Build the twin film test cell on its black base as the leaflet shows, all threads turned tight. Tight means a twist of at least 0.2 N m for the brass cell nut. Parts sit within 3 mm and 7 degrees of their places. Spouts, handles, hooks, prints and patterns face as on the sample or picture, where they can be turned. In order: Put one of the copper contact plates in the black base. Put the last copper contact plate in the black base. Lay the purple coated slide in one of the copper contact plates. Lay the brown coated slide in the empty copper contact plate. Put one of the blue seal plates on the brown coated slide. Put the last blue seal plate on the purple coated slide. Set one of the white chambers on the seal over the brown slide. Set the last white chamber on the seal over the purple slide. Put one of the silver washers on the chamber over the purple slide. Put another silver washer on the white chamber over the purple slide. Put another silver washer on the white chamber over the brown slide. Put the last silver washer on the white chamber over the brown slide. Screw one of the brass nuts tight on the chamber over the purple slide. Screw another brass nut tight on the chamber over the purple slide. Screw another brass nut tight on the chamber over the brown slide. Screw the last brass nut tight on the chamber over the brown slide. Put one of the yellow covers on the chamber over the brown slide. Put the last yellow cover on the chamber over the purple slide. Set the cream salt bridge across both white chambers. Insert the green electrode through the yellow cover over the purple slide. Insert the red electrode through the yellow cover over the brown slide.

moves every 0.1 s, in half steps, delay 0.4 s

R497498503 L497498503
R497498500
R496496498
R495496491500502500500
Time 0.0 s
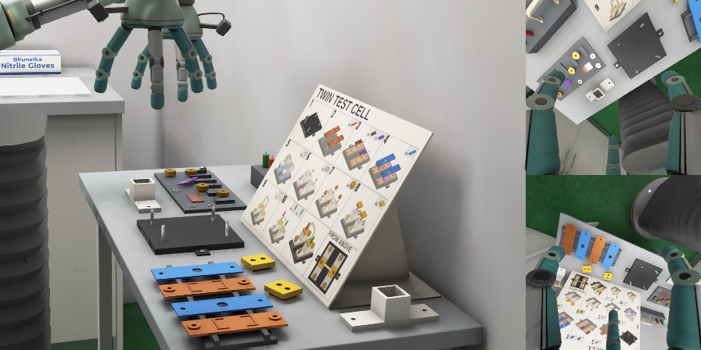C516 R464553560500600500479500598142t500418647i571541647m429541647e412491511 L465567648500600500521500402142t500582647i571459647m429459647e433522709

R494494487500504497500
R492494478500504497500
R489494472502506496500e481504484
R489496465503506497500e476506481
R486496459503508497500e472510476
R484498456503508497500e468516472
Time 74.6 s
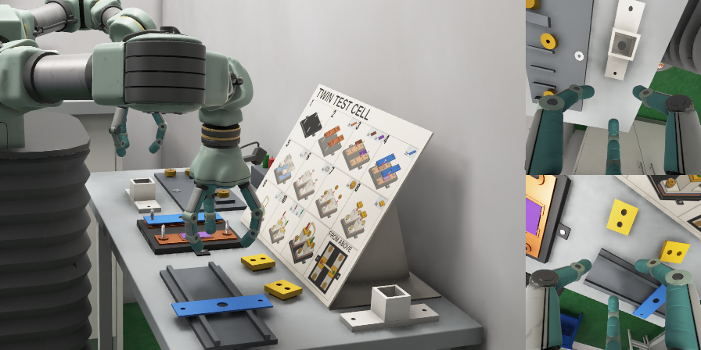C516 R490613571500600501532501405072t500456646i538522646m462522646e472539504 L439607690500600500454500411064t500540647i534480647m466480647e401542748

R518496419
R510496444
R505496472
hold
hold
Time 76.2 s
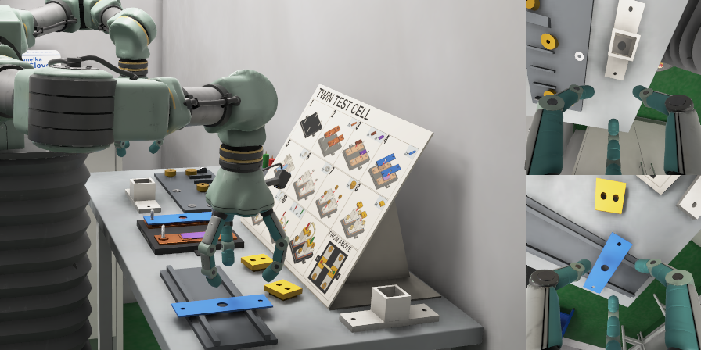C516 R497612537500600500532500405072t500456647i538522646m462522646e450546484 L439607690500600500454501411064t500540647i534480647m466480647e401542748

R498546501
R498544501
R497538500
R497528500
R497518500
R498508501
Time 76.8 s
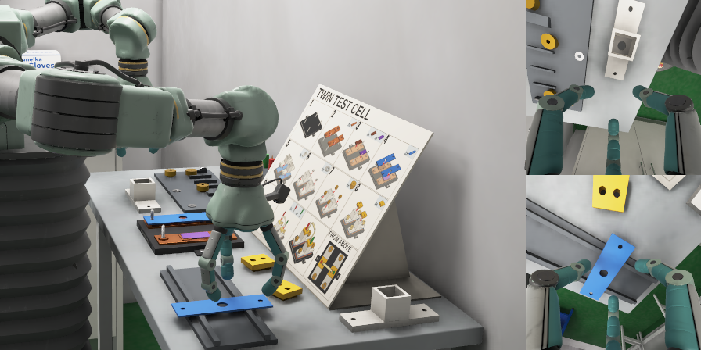C516 R497619537499600500533500406072t500456646i538522646m462522646e452547485 L439607690500600500454501411064t500540647i534480647m466480647e401542748

hold
hold
hold
Rt500505500i496498500m504497500
hold
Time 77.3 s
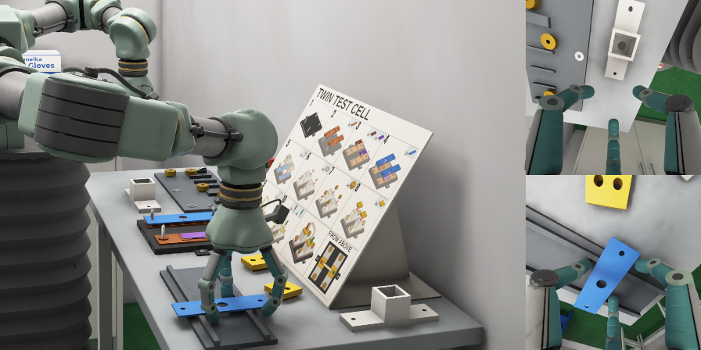C516 R497626536499600500533500406072t500456647i538522646m462522646e453549485 L439607690500600500454501411064t500540647i534480647m466480647e401542748

Rt500505500i496498500
Rt500505500i496498500m504498500
Rt500505500i496498500m504498500
Rt500499500i496497500m504498500
Rt500499500i496497500m499500500
Ri496497500m499500500
Rt500505499i497497499m504498499
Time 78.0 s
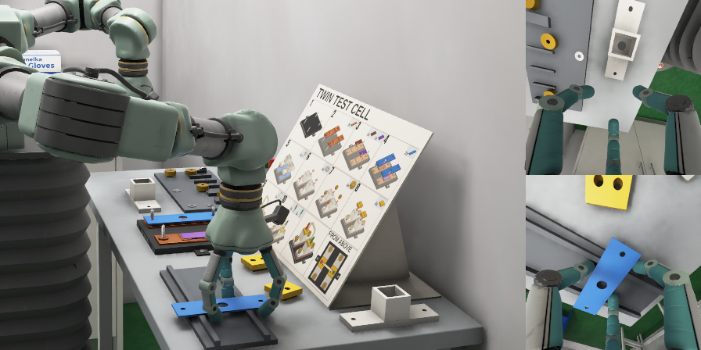C516 R498626537499600500533500406062t500462647i534520647m466520647e453549485 L439607690500600500454501411064t500540647i534480647m466480647e401542748

Rt500509498i493495498m509495498
Rt500509498i492495497
Rt500508498i491494497m507494498
Rm504494499
Rt500508499i496495499
Ri498495499
hold
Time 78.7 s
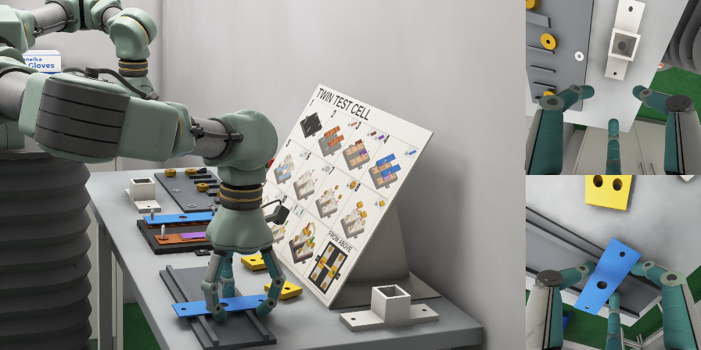C516 R498626537499600500533500406054t500462646i528518646m472519646e453549485 L439607690500600500454501411064t500540647i534480647m466480647e401542748

R498492501
R497486500
R498472501i498494499m502493498
R497458503
R492450525
R485452557t500509498i496496499m505496499
R480462588
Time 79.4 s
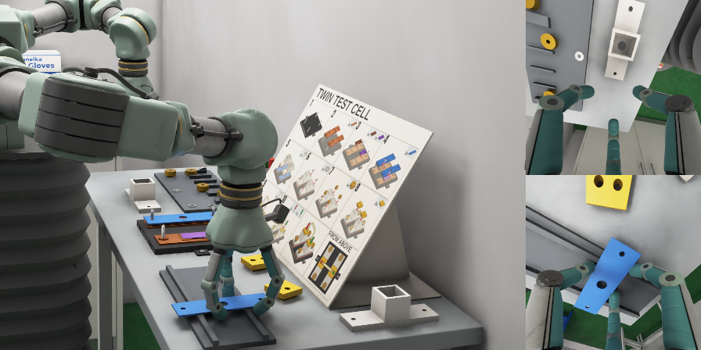C516 R498625537499600500533500406053t500462647i527518646m472518646e453548485 L439607690500600500454501411064t500540647i534480647m466480647e401542748

R476474607
R472484616
R472488618
R473488617
R473488617
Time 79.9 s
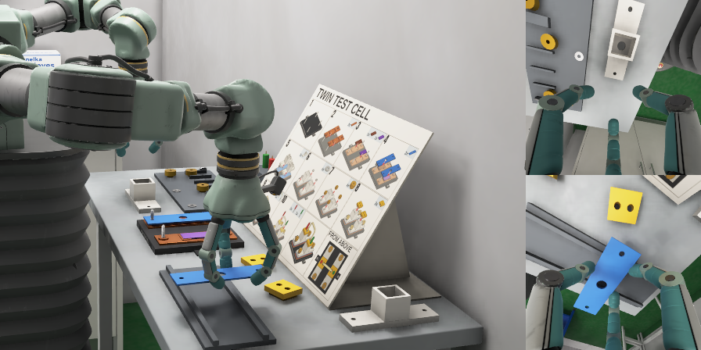C516 R495615548500600500533500406053t500462647i527518646m473518646e460544491 L439607690500600501454501411064t500540647i534480647m466480647e401542748

R473488617
R472488618
R473488617
R473490617
R474496611
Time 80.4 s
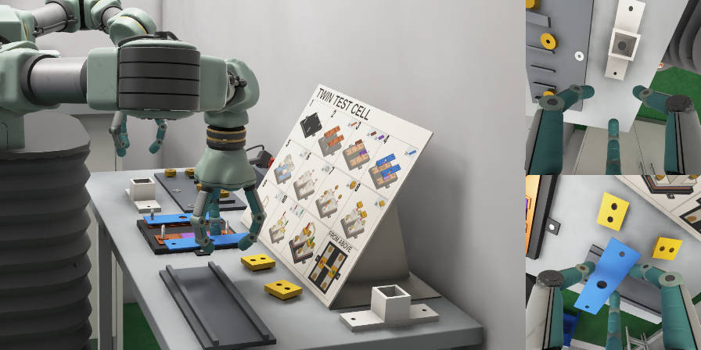C516 R490613572500600499533499406052t500462647i527518646m473518646e474540506 L439607690500600501454501411064t500540647i534480647m466480647e401542748

R476506602i496495499m503494499
R481518576
R489530543
R495528515
R497516500
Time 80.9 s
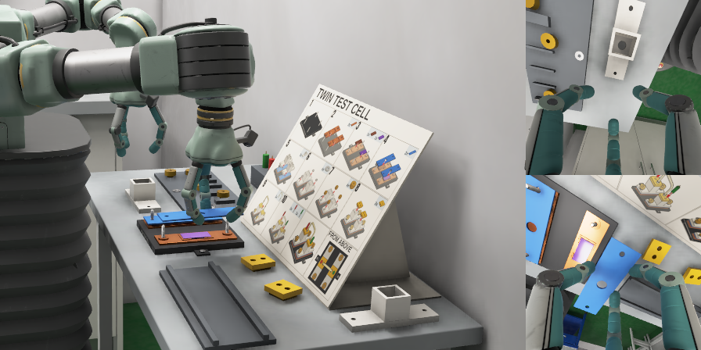C516 R485611600499600499533499406052t500462647i527518646m473518646e487538532 L439607690500600500454501411064t500540647i534480647m466480647e401542748

hold
hold
Ri497494499m504494498
hold
hold
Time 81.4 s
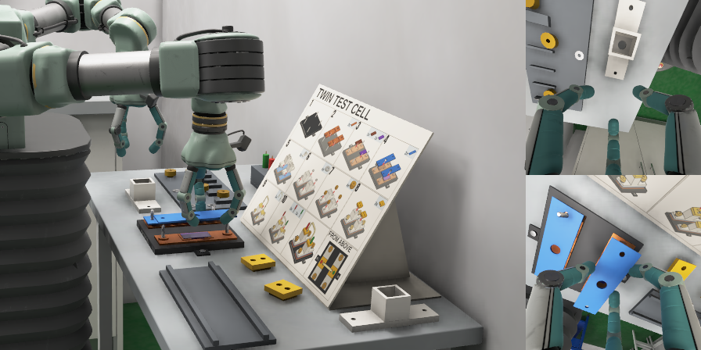C516 R482617611499600499533500406052t500462647i526518646m473518646e491542543 L439607690500600500454500411064t500540647i534480647m466480647e401542748

hold
R499498496
hold
R500498497
hold
R499498498
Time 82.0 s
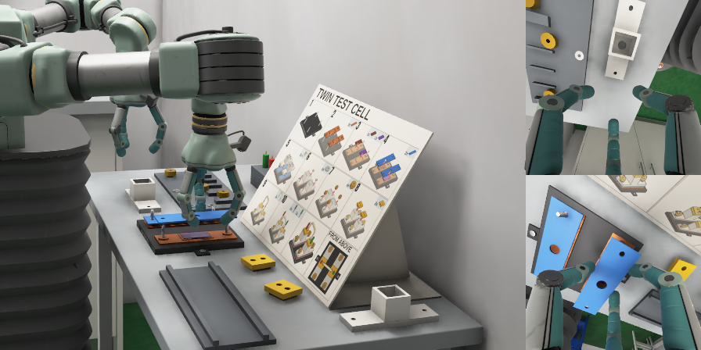C516 R482617610499600500533500406052t500462647i527518646m473518646e491542543 L439607690500600500454500411064t500540647i534480647m466480647e401542748

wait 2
R499500498
R499504498503500500500
R499506498
R496506498506502500500
R497508500
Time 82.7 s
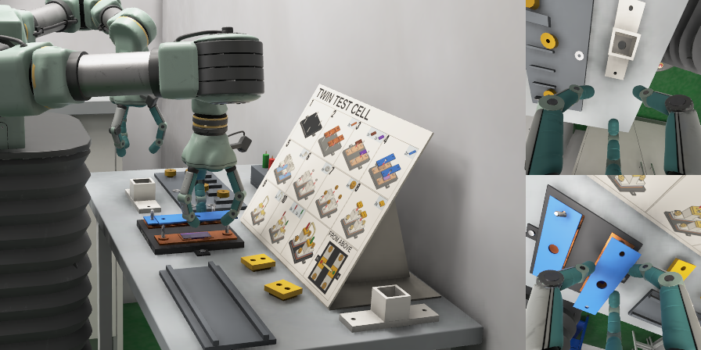C516 R483617610499600500533500406052t500462647i527518646m473518646e491542542 L439607690500600500454500411064t500540647i534480647m466480647e401542748

R497508500
R499508498
R499508498
R499510498i497494498m502494498
R499510498
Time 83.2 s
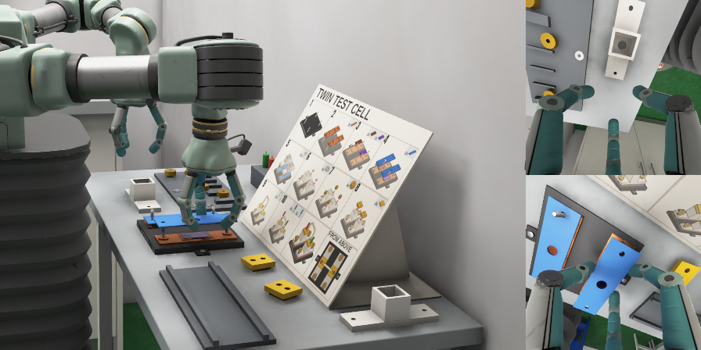C516 R482619610499600502532502405052t500462647i527518646m473518646e491544541 L439607690500600500454500411064t500540647i534480647m466480647e401542748

R497510497
R497508497
R497508497
R499510498
R499510498
